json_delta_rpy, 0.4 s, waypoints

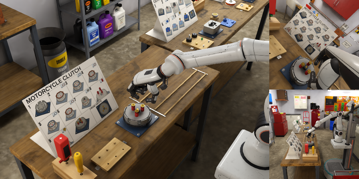R 612 142 125, 4 -1 -100, 97 24 4, 15, tips 25 41 155, 24 92 156, 8 62 105, -14 57 94, -31 56 84. Base. Camera -9 1026 1108, 46 -61 -65, -80 -61 0

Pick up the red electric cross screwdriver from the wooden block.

{"arm": {"position": {"x": -0.3, "y": 0.0, "z": 2.1}, "rotation": {"roll": 0.0, "pitch": 0.2, "yaw": 0.0}, "grip": 0.12, "thumb": {"thumb_x": 0.0, "thumb_y": -2.0, "thumb_z": 3.0}, "index": {"index_x": 0.0, "index_y": 3.0, "index_z": 4.0}, "middle": {"middle_x": 0.0, "middle_y": 0.0, "middle_z": 3.0}, "ring": {"ring_x": -0.1, "ring_y": 0.0, "ring_z": 0.2}, "little": {"little_x": 0.1, "little_y": 0.5, "little_z": -0.4}}}
